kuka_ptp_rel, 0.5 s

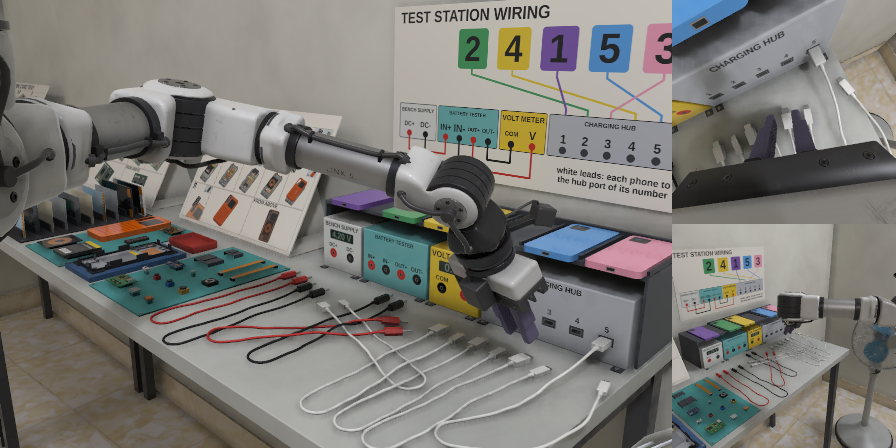R joints -20 91 102 103 -61 -62 -63, 762 -312 51, 44 -25 -86, -50 -87 0, 22. Torso joints 638. Camera -11 -479 407, 84 47 -27, 49 -87 -1

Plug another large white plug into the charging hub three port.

PTP_REL {A1 0.42, A2 -2.74, A3 1.71, A4 -0.62, A5 3.26, A6 -0.16, A7 -2.85}
